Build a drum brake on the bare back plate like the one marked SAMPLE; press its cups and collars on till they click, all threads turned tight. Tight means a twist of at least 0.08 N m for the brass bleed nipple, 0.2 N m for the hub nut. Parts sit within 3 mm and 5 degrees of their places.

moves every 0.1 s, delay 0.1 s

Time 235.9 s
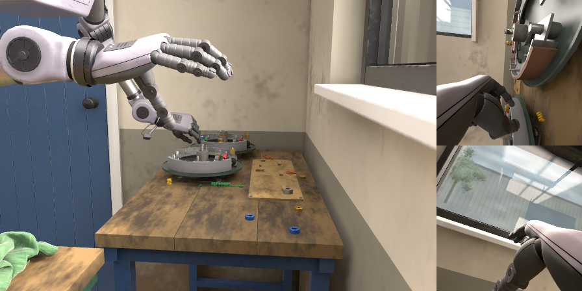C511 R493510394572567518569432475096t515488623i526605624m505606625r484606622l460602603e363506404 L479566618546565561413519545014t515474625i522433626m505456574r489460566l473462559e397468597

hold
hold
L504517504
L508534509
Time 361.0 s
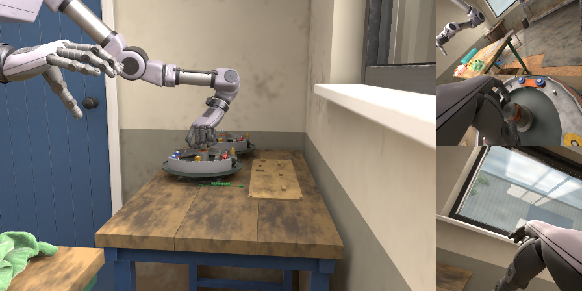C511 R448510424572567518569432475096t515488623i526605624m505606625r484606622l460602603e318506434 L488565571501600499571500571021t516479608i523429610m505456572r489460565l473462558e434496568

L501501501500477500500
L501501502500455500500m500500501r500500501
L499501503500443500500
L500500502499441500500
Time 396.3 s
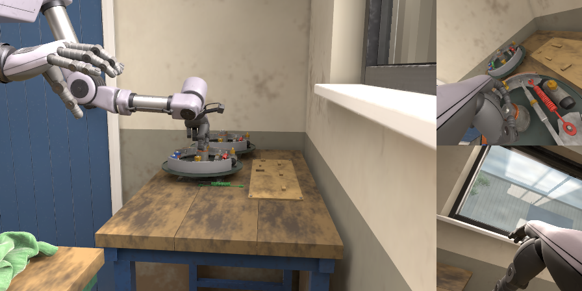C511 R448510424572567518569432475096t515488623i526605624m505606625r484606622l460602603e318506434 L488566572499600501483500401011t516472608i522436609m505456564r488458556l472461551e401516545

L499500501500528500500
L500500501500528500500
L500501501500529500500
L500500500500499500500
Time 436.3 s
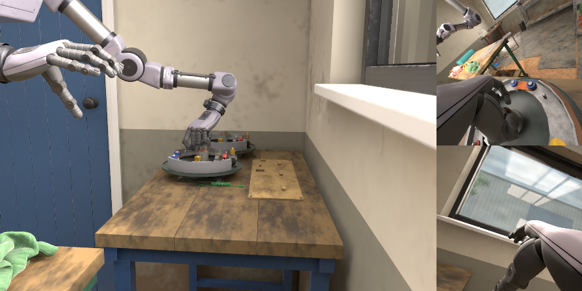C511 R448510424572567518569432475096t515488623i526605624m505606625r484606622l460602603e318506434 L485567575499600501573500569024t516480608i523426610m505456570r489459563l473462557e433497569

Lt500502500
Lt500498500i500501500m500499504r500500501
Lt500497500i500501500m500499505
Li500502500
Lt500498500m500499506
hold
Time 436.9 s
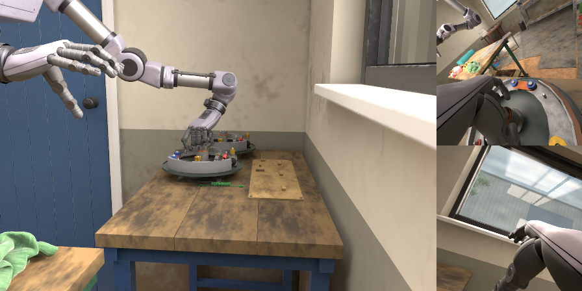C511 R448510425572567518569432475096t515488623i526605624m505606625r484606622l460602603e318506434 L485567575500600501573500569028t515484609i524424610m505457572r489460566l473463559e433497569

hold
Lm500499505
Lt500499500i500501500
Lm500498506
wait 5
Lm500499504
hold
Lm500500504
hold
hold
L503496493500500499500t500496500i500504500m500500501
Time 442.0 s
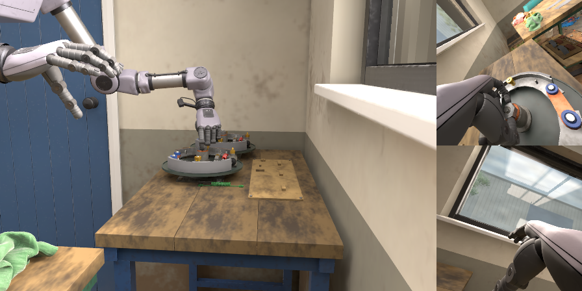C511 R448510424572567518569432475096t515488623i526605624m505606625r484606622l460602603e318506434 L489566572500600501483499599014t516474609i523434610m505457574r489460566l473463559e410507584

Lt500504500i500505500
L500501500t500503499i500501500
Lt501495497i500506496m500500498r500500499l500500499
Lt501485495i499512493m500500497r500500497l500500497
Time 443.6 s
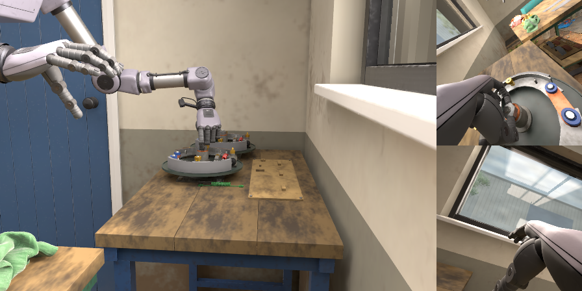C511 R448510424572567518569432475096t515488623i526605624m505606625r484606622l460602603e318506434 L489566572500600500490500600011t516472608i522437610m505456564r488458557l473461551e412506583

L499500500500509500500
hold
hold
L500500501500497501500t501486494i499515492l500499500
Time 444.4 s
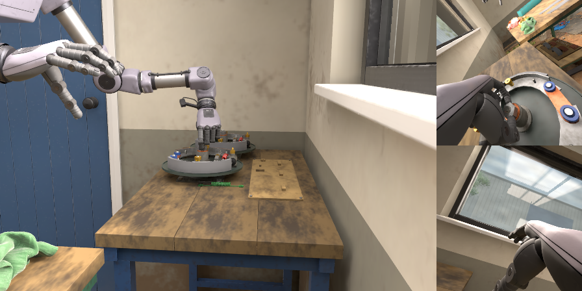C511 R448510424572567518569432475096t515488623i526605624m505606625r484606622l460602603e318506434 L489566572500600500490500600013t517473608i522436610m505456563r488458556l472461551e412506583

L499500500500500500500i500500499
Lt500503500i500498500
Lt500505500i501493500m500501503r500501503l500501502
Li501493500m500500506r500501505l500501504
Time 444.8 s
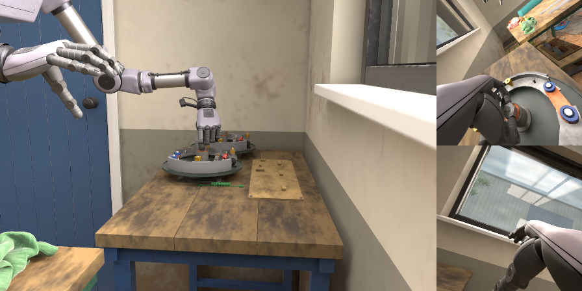C511 R448510424572567518569432475096t515488623i526605624m505606625r484606622l460602603e318506434 L489566572500600500490500599016t517476608i523434610m505456563r488458556l472461551e412506583

Lt499501500i500496500m500500506r500501505l500501506
Lm500500506r500501505l500501505
Li500501500m500500505r500501505l500501504
L500498500
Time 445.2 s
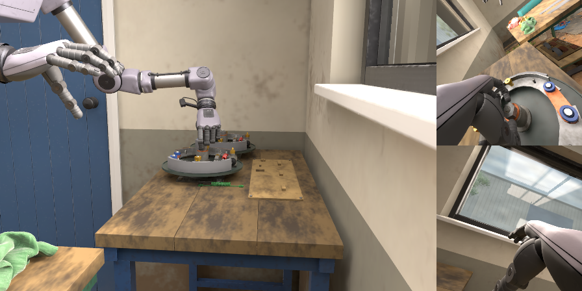C511 R448510424572567518569432475096t515488623i526605624m505606625r484606622l460602603e318506434 L489566572500600500490500600021t516478608i523428610m505457571r489459563l473462558e412506583

L500487500m500500502
L500476500
L501480500
hold
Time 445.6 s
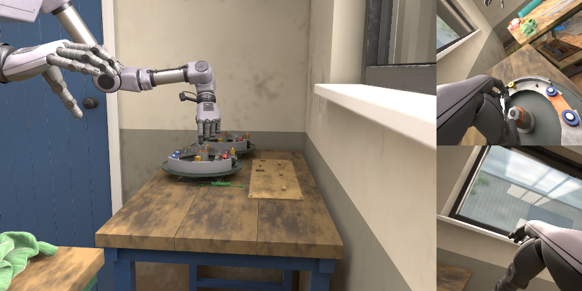C511 R448510424572567518569432475096t515488623i526605624m505606625r484606622l460602603e318506434 L489559572500600500490500600020t516478608i523429610m505457574r489460566l473463559e411506586

L500499499500500500500
hold
hold
hold
Lt500502503i500496505
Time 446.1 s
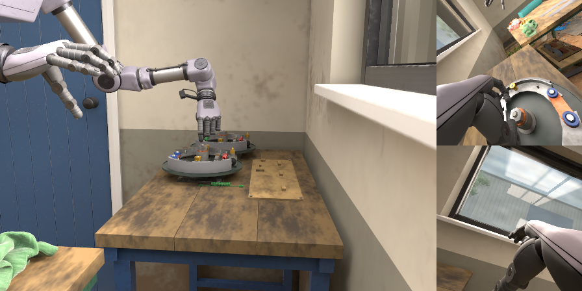C511 R448510424572567518569432475096t515488623i526605624m505606625r484606622l460602603e318506434 L489559572500600500490500600020t516478608i523429610m505457574r489460566l473463559e410506586

Lt499511512i501486514
Lt499524515i502474514
Lt500528510i502476508
Lt501522502i502483500
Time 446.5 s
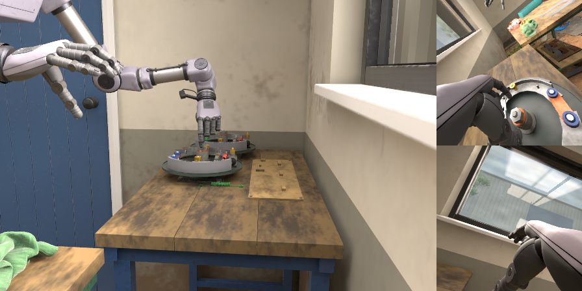C511 R448510424572567518569432475096t515488623i526605624m505606625r484606622l460602603e318506434 L489559572500600500490500600057t515501624i525402626m505457574r489460566l473463559e411506586

hold
Lt500504499
hold
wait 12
L500485500t500493502i500499500
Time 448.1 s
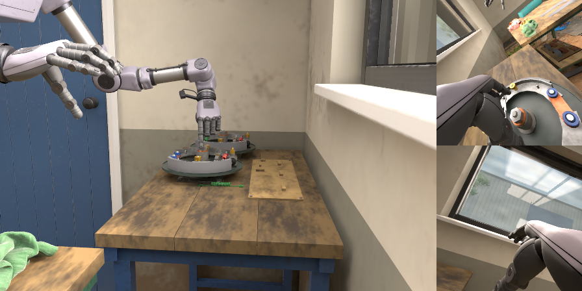C511 R448510424572567518569432475096t515488623i526605624m505606625r484606622l460602603e318506434 L489559572500600500490500600070t515512623i525399626m505457574r489460566l473463559e411506586

L500471500t500490502i500503500
L500476501t500488501i499507500
Lt500489500i499509500
Lt500491499i499509499
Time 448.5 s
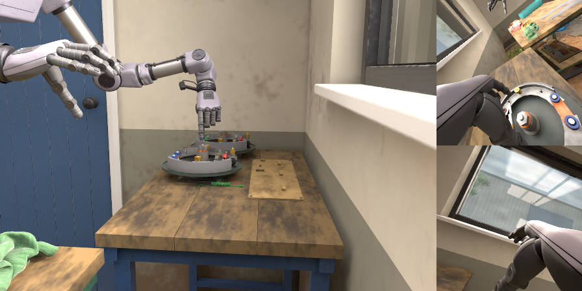C511 R448510424572567518569432475096t515488623i526605624m505606625r484606622l460602603e318506434 L489551572501600501490499599055t515500625i525405626m505457574r489460566l473463559e410505589

Lt500491500i499509500
Lt500490500i499510500
Lt500489500i499510500
Lt500490500i499511500
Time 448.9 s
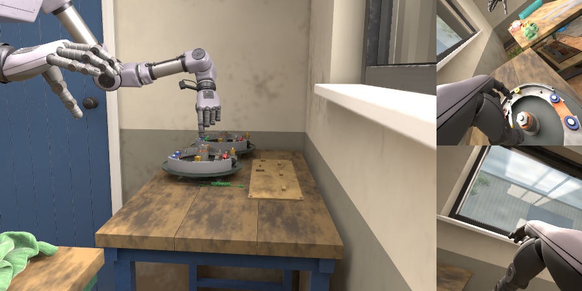C511 R448510424572567518569432475096t515488623i526605624m505606625r484606622l460602603e318506434 L489551572500600500490500600036t515488625i524418626m505457574r489460566l473463559e410505589

Lt500492500i499510500
Lt500493500i499511500
Lt500492500i500506500
Lt500492500i500506500 B501499500
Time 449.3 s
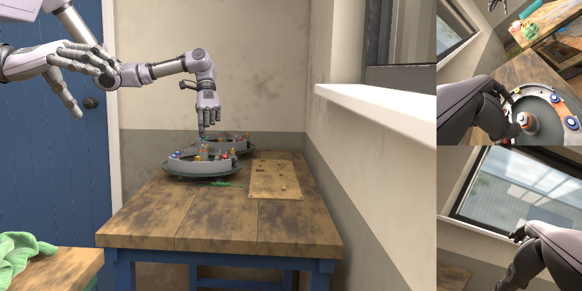C511 R448510424572567518569432475096t515488623i526605624m505606625r484606622l460602603e318506434 L489551572500600500490500600019t515478625i522431626m505457574r489460566l473463559e410505589

Lt500496500i500504500 B506494500
Lt500499499i500503499 B516484500
Lt500492498i499510497m500500499r500500499l500499499 B528472500
Lt500498500i500501500m500500501r500500501l500500501 B537463500
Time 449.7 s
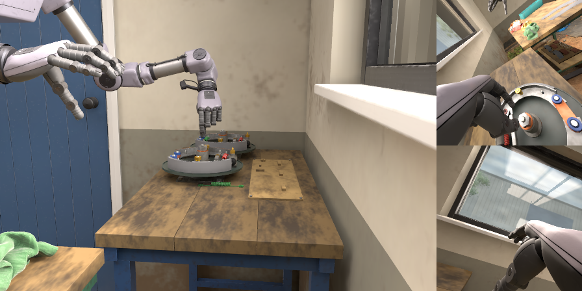C511 R451510421572567518569432475096t515488623i526605624m505606625r484606622l460602603e323506428 L492551568500600500490500599011t515472624i522437625m505457574r489460566l473463559e415505582

Li500498501m500500501r500500501l500500501 B541459500
B539461500
B532468500
Lm500500499 B523477500
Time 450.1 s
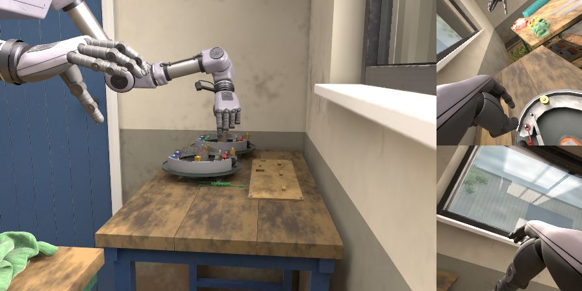C511 R464510404572567518569432476096t515488623i526605624m505606625r484606622l460602603e334506414 L505551551501600500490500600008t515470624i522437626m505457575r489460566l473463560e426505568

B512488500
hold
hold
L499500501
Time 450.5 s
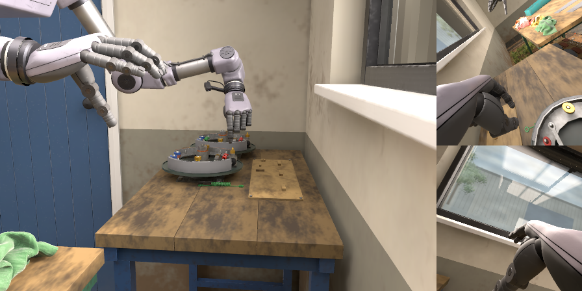C511 R469510397572567518569432475096t515488623i526605624m505606625r484606622l460602603e339506407 L511551545500600500490500600009t515470624i522437626m505457574r489460566l473463560e432505561

hold
hold
hold
L511522498508505498500
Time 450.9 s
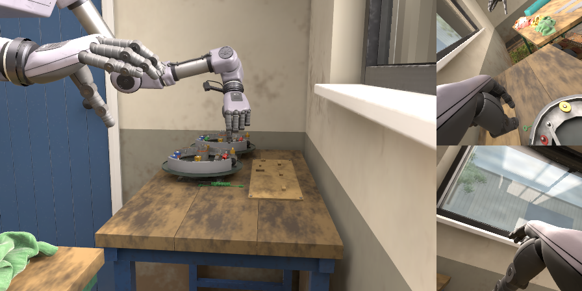C511 R469510397572567518569432475096t515488623i526605624m505606625r484606622l460602603e339506408 L510551545500600500490500600009t515470624i522437626m505457574r489460566l473463560e432505562

L522543496516511496500
L525551493519516497500
L520544496517517498500
L511527498511512499500
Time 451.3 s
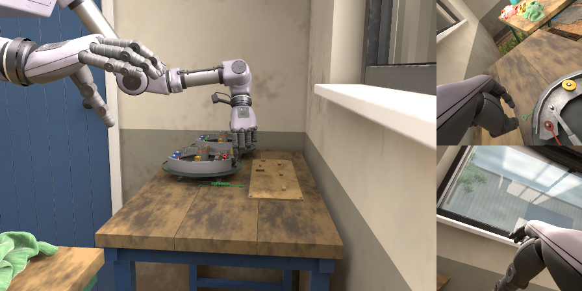C511 R469510397572567518569432475096t515488623i526605624m505606625r484606622l460602603e339506408 L517565545505599516503483599009t515470624i522437626m505457574r489460566l473463560e441505547

L504510499
hold
hold
hold
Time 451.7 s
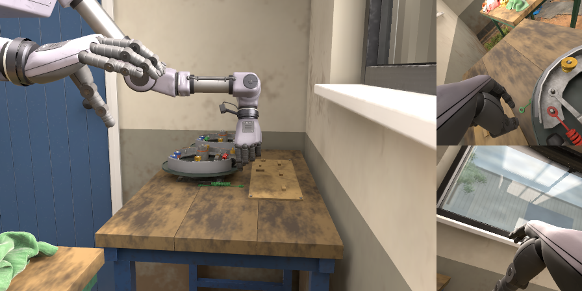C511 R469510397572567518569432475096t515488623i526605624m505606625r484606622l460602603e339506408 L520572545507597525513474596009t515470624i522437626m505457574r489460566l473463560e447504540

hold
hold
L500500501
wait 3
L500511501
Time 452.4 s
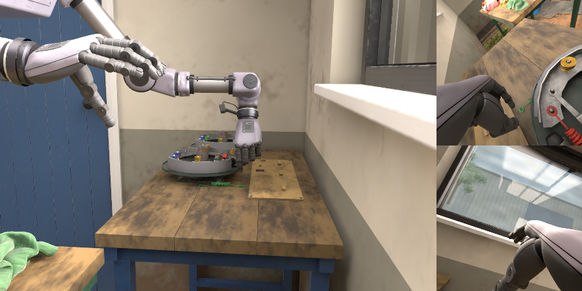C511 R469510397572567518569432475096t515488623i526605624m505606625r484606622l460602603e339506408 L520572545508596525513474596009t515470624i522437626m505457574r489460566l473463560e447504540

L500521502500500501500
L500524502
L501521502
L501516502
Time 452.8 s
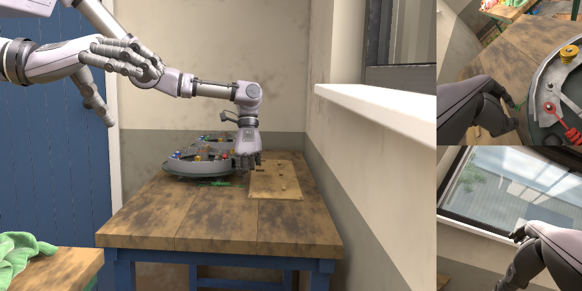C511 R469510397572567518569432475096t515488623i526605624m505606625r484606622l460602603e339506408 L520579545507597525513474596009t515470624i522437626m505457574r489460566l473463560e450501539

L501512502
L501507501
hold
hold
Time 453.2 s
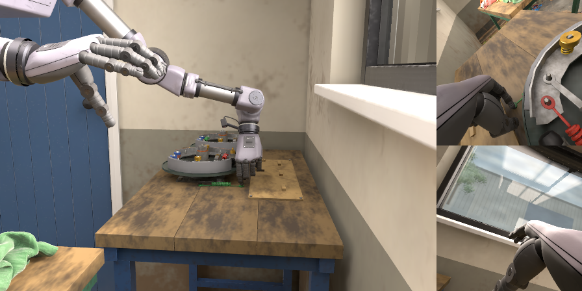C511 R469510397572567518569432475096t515488623i526605624m505606625r484606622l460602603e339506408 L521583546507597525513474596007t515470624i522439625m505457574r489460566l473463560e454498538

Li500497501
Li500496501
hold
L498502500i501495501
L497502497
L496502494i501494501
L496502491
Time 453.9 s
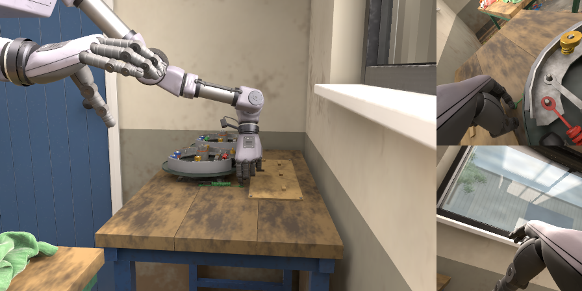C511 R469510398572567518569432475096t515488623i526605624m505606625r484606622l460602603e339506408 L521583546507597525513474596008t515470624i522438625m505457574r489460566l473463560e453499538

L496502491
L496502490i501494502
L495502489i501493502
L495502487
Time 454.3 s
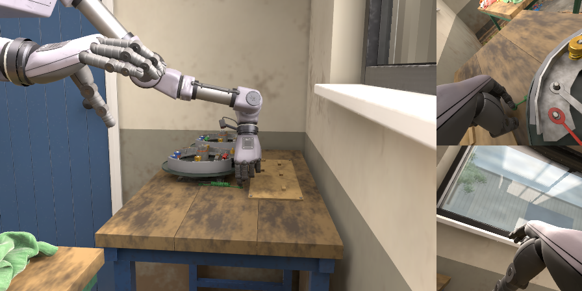C511 R469510398572567518569432475096t515488623i526605624m505606625r484606622l460602603e339506408 L520583542507597525513474596008t515470624i522438625m505457574r489460566l473463560e450502536

L494502485
L495502484
L496502483i501492502
L498502480
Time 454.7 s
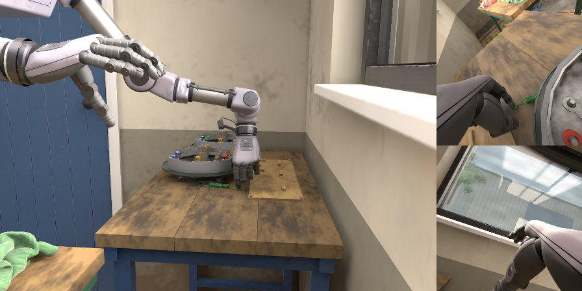C511 R469510397572567518569432475096t515488623i526605624m505606625r484606622l460602603e339506408 L519583537507596525513474596008t515470624i522438625m505457574r489460566l473463560e448504534

L499502478
L499502479i501492502
L499502479
L499503479i501492502
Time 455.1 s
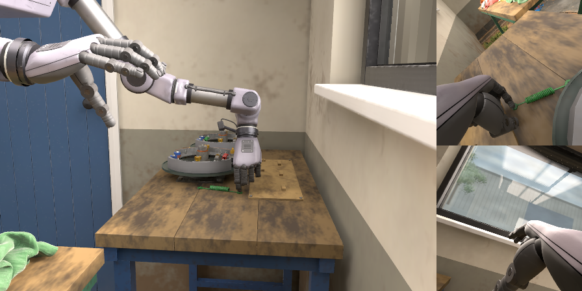C511 R469510398572567518569432475096t515488623i526605624m505606625r484606622l460602603e339506408 L519583528507596525513474596008t515470624i522437625m505457574r489460566l473463560e447505528

L500503477
L500503479i501491502
L499502478i501490502
L499502478
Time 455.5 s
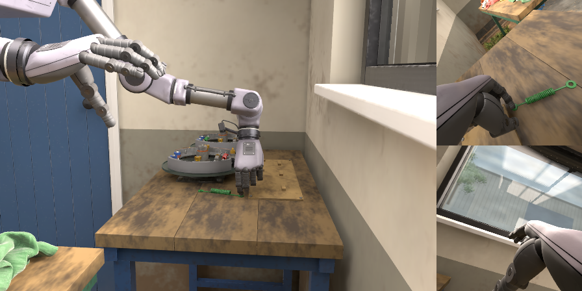C511 R469510398572567518569432475096t515488623i526605624m505606625r484606622l460602603e339506408 L519583520507597525513474596008t515470624i522438625m505457574r489460566l473463560e448504523

L499503479i501489502
L500503487
L499502494
Li501489502
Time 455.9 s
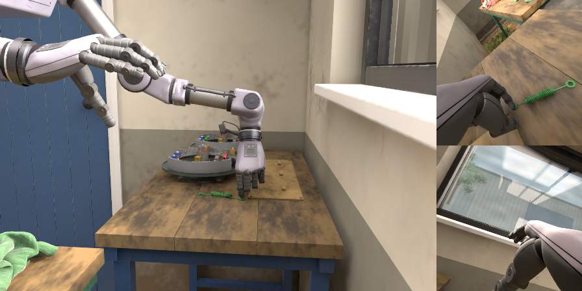C511 R469510397572567518569432475096t515488623i526605624m505606625r484606622l460602603e339506408 L520583514507596525513474596009t515470624i522437626m505457574r489460566l473463560e448504520

hold
L498501498i501490502
L497490498
L497479498
L499481499i500502499
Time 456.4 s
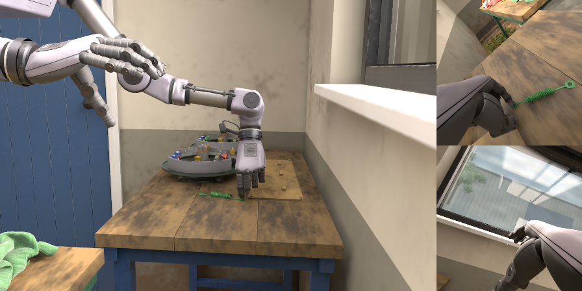C511 R469510397572567518569432475096t515488623i526605624m505606625r484606622l460602603e339506408 L519582514507597525513474596012t515470624i523430627m505457574r489460566l473463560e447505520

Li499508498
L500499500i499508498
hold
L499500500500499500500t500503500i500499500
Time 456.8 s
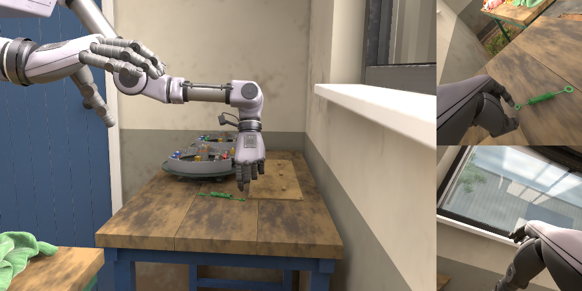C511 R469510397572567518569432475096t515488623i526605624m505606625r484606622l460602603e339506408 L519577514507597525513474596010t515470624i522435625m505457574r489460566l473463560e445506520

L499498501498489499500t500507500i501494500
L496497502496478498500t500510500i501491500
L492496504495472497500t500511500i501490500
L490495504495471497500t500511500i501490500
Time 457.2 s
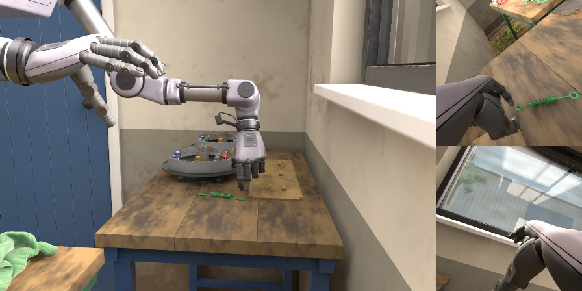C511 R469510397572567518569432475096t515488623i526605624m505606625r484606622l460602603e339506407 L518576514504597523493477597021t515479624i523428625m505457574r489460566l473463560e438510523

L489494504495471498500t500511500i501490500
L487493505495471498500t500511500i501489500
L485492505495471497500t500509500i501492500
L485492505495471497500t500505500
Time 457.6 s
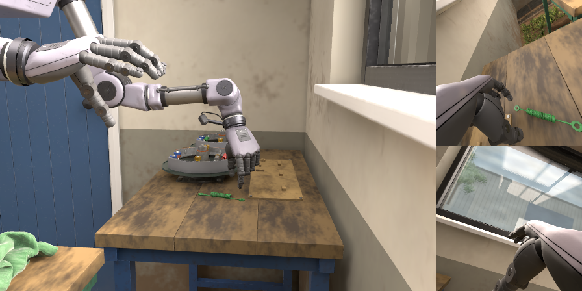C511 R469510397572567518569432475096t515488623i526605624m505606625r484606622l460602603e339506407 L513573516499599516453485587042t515492625i524414626m505457574r489460566l473463560e423516526

L485493504495471497500
L486493505494471497500
L487495504494472498500
L489496504495471498500
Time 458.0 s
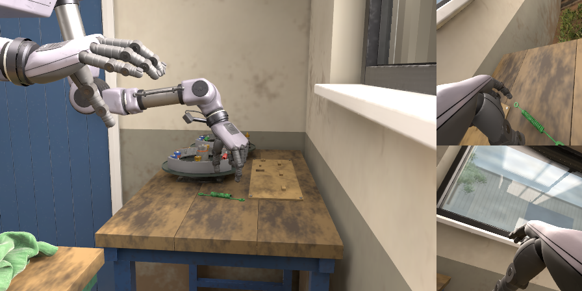C511 R469510397572567518569432475096t515488623i526605624m505606625r484606622l460602603e339506407 L507570517498600509424493565047t515496624i524412626m505457574r489460566l473463560e412519526

L492498503495471498500
L493500502496473497500
L496500502497483498500
L499500500
